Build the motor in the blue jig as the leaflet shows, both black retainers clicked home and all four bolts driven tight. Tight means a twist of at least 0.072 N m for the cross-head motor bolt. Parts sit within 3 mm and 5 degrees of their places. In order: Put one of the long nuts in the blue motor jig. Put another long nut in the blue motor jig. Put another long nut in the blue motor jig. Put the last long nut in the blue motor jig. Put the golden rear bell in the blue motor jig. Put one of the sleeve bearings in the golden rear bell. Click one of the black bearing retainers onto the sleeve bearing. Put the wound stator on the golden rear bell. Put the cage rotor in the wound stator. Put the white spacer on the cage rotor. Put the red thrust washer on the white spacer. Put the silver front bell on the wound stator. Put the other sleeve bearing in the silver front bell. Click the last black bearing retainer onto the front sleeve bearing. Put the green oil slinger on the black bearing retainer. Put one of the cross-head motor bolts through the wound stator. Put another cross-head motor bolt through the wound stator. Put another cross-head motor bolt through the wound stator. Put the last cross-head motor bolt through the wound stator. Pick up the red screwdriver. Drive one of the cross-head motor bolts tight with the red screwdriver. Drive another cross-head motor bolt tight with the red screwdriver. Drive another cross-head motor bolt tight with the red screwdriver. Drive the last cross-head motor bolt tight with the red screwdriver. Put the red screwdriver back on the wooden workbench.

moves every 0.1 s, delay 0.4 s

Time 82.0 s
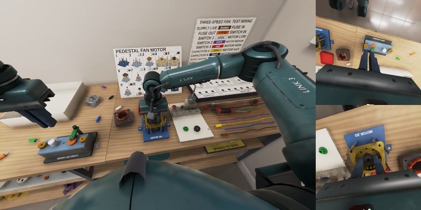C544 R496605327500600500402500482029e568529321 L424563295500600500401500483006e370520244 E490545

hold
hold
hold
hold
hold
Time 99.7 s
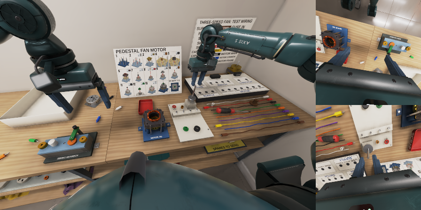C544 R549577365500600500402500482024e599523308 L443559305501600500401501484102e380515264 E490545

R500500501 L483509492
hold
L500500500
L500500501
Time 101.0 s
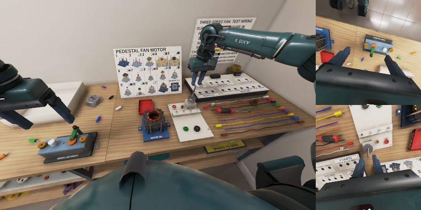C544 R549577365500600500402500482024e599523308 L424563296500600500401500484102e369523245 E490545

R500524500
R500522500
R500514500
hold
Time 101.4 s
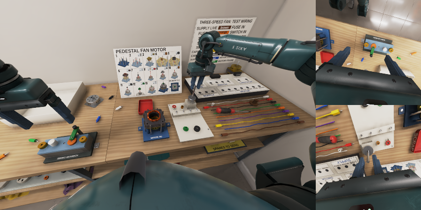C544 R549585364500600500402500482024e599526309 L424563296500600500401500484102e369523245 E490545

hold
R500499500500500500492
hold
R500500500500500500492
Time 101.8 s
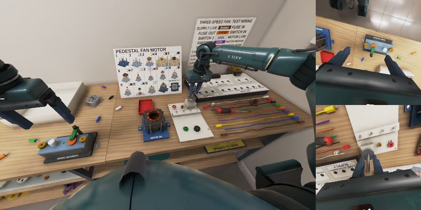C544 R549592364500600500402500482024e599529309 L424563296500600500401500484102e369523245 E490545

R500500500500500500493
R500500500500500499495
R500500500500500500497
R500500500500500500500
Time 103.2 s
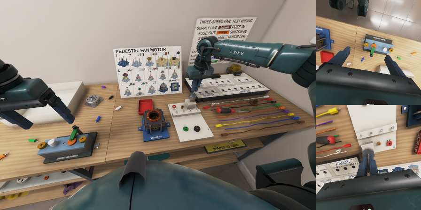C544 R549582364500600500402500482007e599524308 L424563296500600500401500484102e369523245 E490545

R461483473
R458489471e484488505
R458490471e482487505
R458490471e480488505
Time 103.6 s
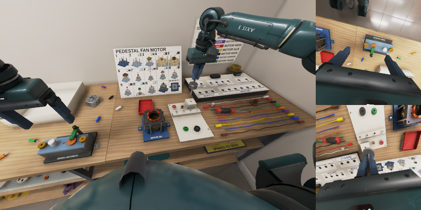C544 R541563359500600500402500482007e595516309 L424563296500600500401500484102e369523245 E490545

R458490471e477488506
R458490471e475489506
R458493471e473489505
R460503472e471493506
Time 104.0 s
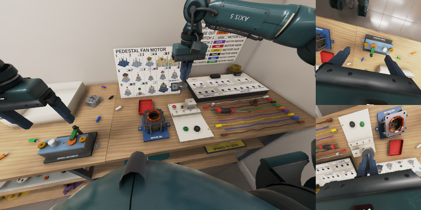C544 R523558346501600500402501482007e587511311 L424563296500600500401500484102e369523245 E490545

R464515475e475500507
R476531483e483508508
R489543492e492515508
R497543498
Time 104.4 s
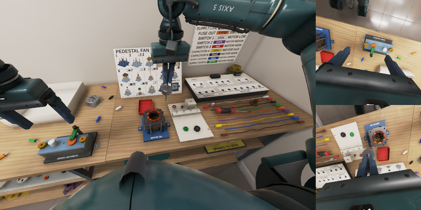C544 R505555334501600500402501482007e575507314 L424563296500600500401500484102e369523245 E490545

R500536500
R500523500
R500511500
hold
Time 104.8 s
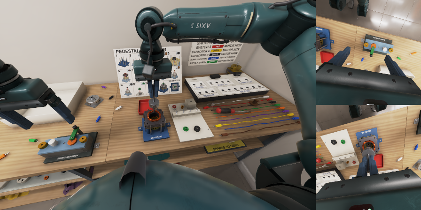C544 R496570327501600500402501482007e570512317 L424563296500600500401500484102e369523245 E490545

hold
R500499500
hold
hold
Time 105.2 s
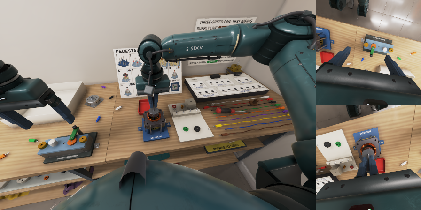C544 R496579327500600499402500482007e570516318 L424563296500600500401500484102e369523245 E490545

R500500500
R500502501
R499504501
R499504501
R500503500
R500504500
R500499500
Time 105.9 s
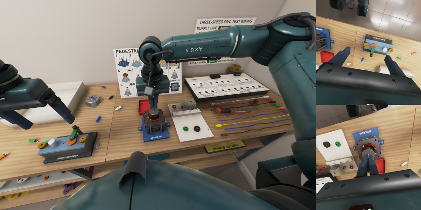C544 R496580328500600499402500482007e570516318 L424563296500600500401500484102e369523245 E490545

hold
hold
hold
hold
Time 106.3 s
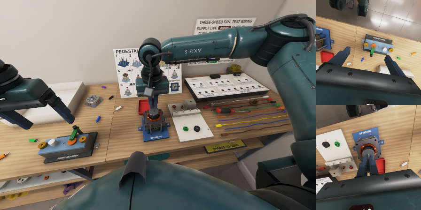C544 R496580328501600499402500482007e570517319 L424563296500600500401500484102e369523245 E490545

hold
R500500501
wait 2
R499500501
R499500500
R500500499
hold
R501500500
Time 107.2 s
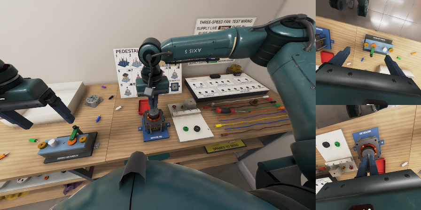C544 R496581328501600499402500482007e570517319 L424563296500600500401500484102e369523245 E490545

R501499501
R500499502
hold
R498499501
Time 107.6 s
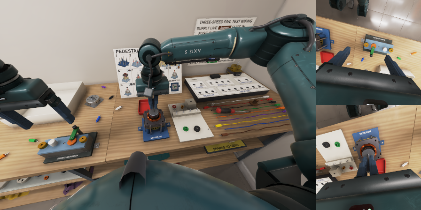C544 R496581327501600499402500482007e570517319 L424563296500600500401500484102e369523245 E490545

hold
R499499500
hold
hold
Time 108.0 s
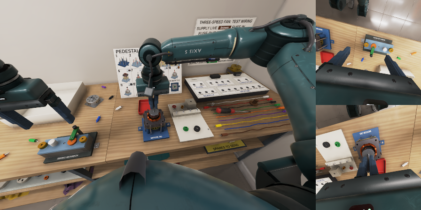C544 R496581328501600499402501482007e570517319 L424563296500600500401500484102e369523245 E490545

hold
R500500501
R500501501
hold
R500501500
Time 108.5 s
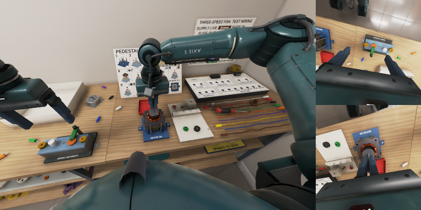C544 R496581328501600499402501482007e570517319 L424563296500600500401500484102e369523245 E490545

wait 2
R499501501
R499500501
hold
R500501501
R500502501
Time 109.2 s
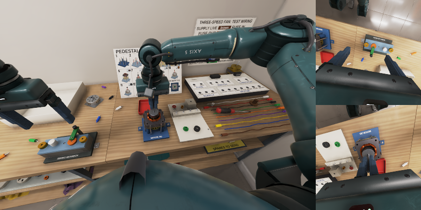C544 R496581328501600499402500482007e570517319 L424563296500600500401500484102e369523245 E490545

R499503502
R499503502
R499502502
R499501501
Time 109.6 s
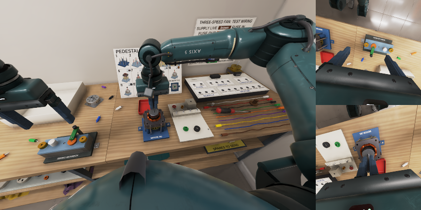C544 R496581328501600499402501482007e570517319 L424563296500600500401500484102e369523245 E490545

hold
hold
hold
R499509501
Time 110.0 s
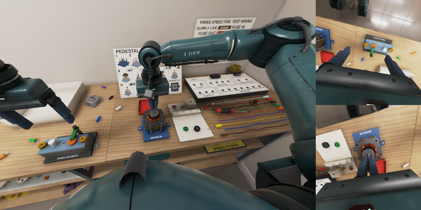C544 R496583328501600498402501482007e570518319 L424563296500600500401500484102e369523245 E490545

R500517501
R500515501
R499508501
R499505501
R499503501
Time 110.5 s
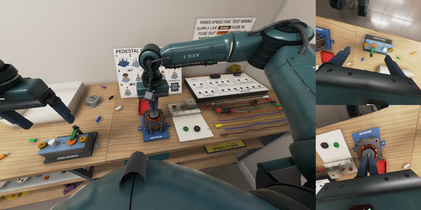C544 R496587328501600499402501482007e570520320 L424563296500600500401500484102e369523245 E490545

hold
hold
R499501501501500500512
hold
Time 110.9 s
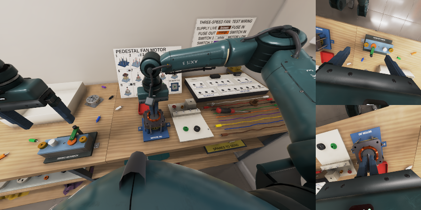C544 R496589328501600499402501482007e569521320 L424563296500600500401500484102e369523245 E490545

R500500501
hold
hold
hold
hold
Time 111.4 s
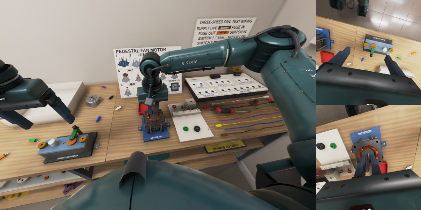C544 R496590328501600499402501482019e569521320 L424563296500600500401500484102e369523245 E490545

hold
R500480499500500500507
R501461500
R502450500e505475492
R503448500e503475491
R504447501499501500500e503477491
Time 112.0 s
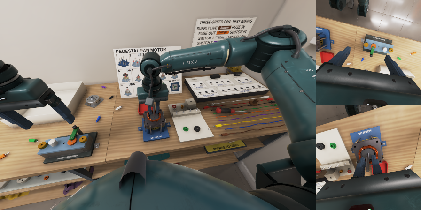C544 R496589328501600499402501482020e570520319 L424563296500600500401500484102e369523245 E490545

R506448503e503479491
R510448504500502500500e505479490
R513449505e506481489
R519452508500503500500e509483489
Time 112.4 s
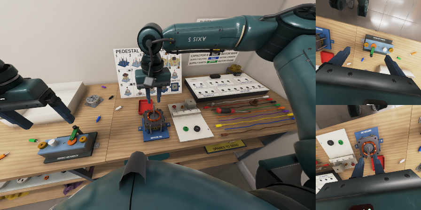C544 R497567328501600500402501482026e571509316 L424563296500600500401500484102e369523245 E490545

R526458511500505500500e513487489
R536471516500506500500e521494490
R544484519500507500500e527496488
R548494521500508500500e530497486
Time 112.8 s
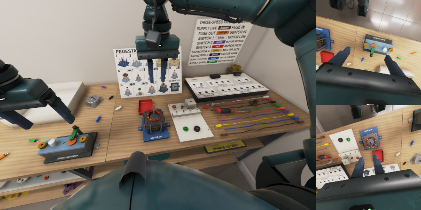C544 R502544330500600500401500485026e574501311 L424563296500600500401500484102e369523245 E490545

R549498521500509500500e529502487
R549500522500509499500e526507490
R548500522500508499500e523504489
R548500521500508500500e521500487
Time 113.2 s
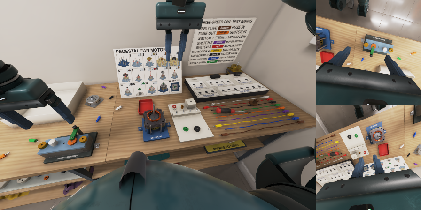C544 R518533338500600499400500495026e585499306 L424563296500600500401501484102e369523245 E490545

R549500521501508500500e518503489
R549500522501508499500e515507492
R549500522500508499500e512507495
R548501521500508500500e510506496
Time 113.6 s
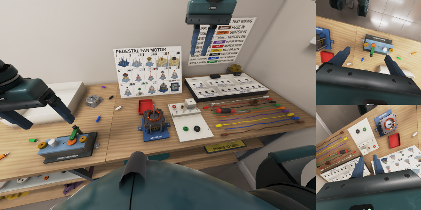C544 R540533347500600499400500508026e596501301 L424563296500600500401501484102e369523245 E490545

R547506521500508500500
R542518519501507499500
R535532515501506499500
R526543511500505500500
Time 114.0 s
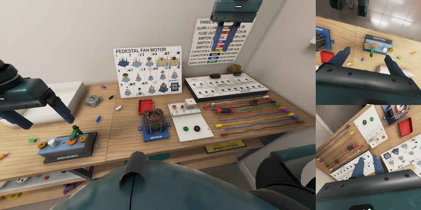C544 R561533356500600500402500520026e602503298 L424563296500600500401501484102e369523245 E490545

R518548509500504500500
R513551507
R510552505e510517498
R508552503500501500500e508517499
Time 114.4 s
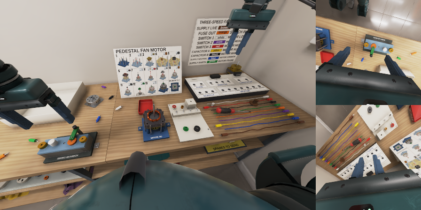C544 R578543364500600500405500530026e607510297 L424563296500600500401501484102e369523245 E490545

R505552503500502500500e507520499
R504553503
R503553502
R503553501
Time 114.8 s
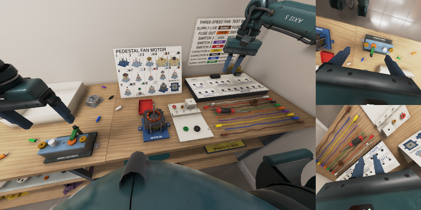C544 R584565367500600500405500532026e611519297 L424563296500600500401500484102e369523245 E490545

R502552501
R501550501
R501545501
R501530500501501500500
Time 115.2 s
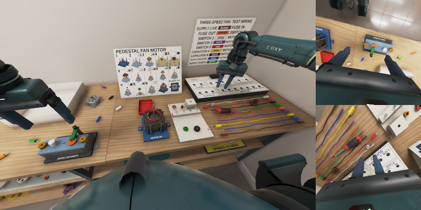C544 R586589367500600499406500534026e612528298 L424563296500600500401500484102e369523245 E490545

R500514500
hold
hold
R500500500
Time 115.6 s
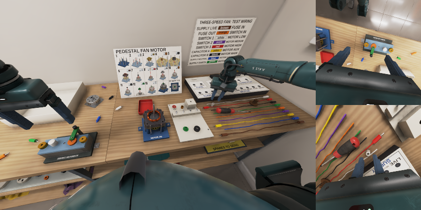C544 R586609367500600499406500534026e611534300 L424563296500600500401500484102e369523245 E490545

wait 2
R499503499
R499506498
R500509499e499499500
R500509500
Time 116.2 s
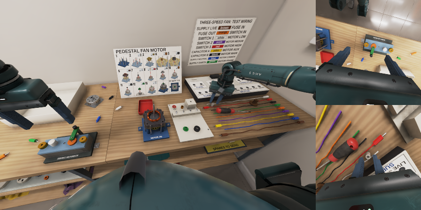C544 R586611368500600500406500535026e611535300 L424563296500600500401500484102e369523245 E490545

R499505500
hold
R500500500
R500500500500500500494
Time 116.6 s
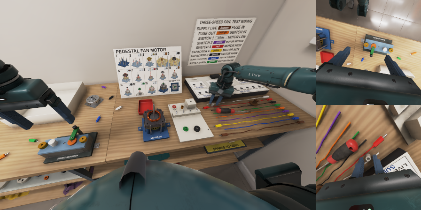C544 R586614367500600500406500535026e611535300 L424563296500600500401500484102e369523245 E490545

R500500500
hold
R500500500500500500494
hold
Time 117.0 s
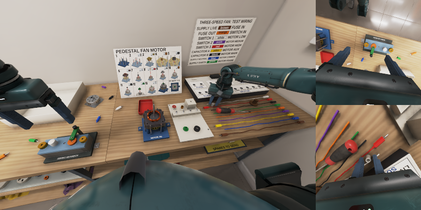C544 R586615367500600500406500535026e611535300 L424563296500600500401500484102e369523245 E490545

R500500500500500500495
hold
hold
hold
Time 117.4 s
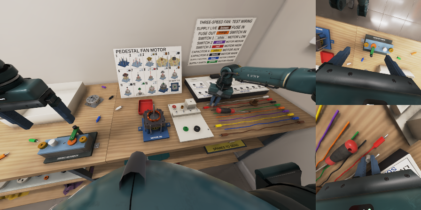C544 R586615367500600500406500535014e611535300 L424563296500600500401500484102e369523245 E490545

R500500500500500500495
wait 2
R500481500
R499463500
R498452499
R497450498
R494448497
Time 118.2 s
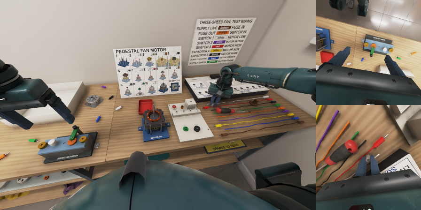C544 R586612367500600500406500535013e611534300 L424563296500600500401500484102e369523245 E490545

R490449495e500482496
R486451494e498481497
R480455492e496482499
R471463488e495485500
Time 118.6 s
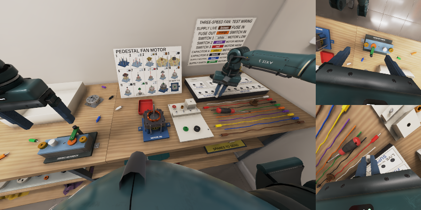C544 R584590366500600501406500535013e613528297 L424563296500600500401500484102e369523245 E490545

R463473484e493487503
R456486481e492490505
R453495480e490492507
R452500480
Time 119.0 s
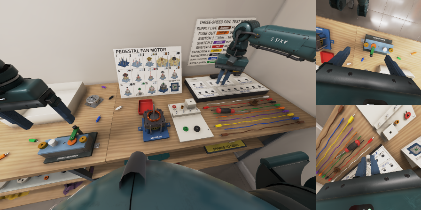C544 R575571363500600501406500535013e612520296 L424563296500600500401500484102e369523245 E490545

R452501480
R452501480
R452500479
R452500479e477489513
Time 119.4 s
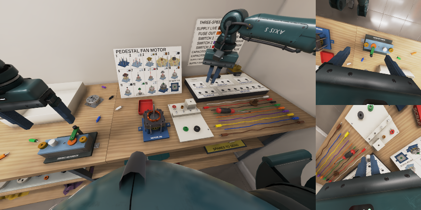C544 R555567354501600500406501535013e607516299 L424563296500600500401500484102e369523245 E490545

R452500480e474488513
R452500480e471490514
R452501479e468490513
R452501479
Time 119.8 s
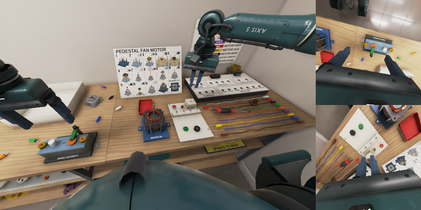C544 R534567345501600500406500535013e598513305 L424563296500600500401500484102e369523245 E490545

R453501480
R459505483
R467508486
R481508492
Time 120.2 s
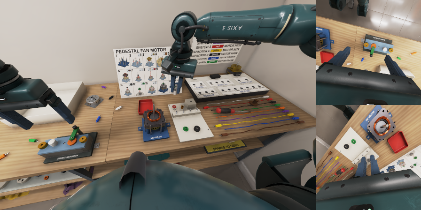C544 R514568336501600500406501535013e584508311 L424563296500600500401500484102e369523245 E490545

R494506498
R500504500
hold
hold
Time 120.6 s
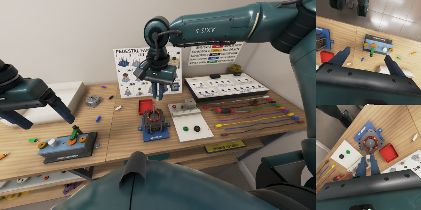C544 R500570330501600500406501535013e573508315 L424563296500600500401500484102e369523245 E490545

hold
hold
R495500496
R489501493
R491503495
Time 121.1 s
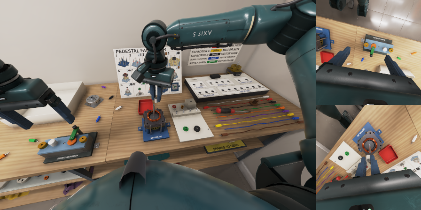C544 R499571330500600500406500535013e573508315 L424563296500600500401500484102e369523245 E490545

R497504498
R500503500
hold
hold
hold
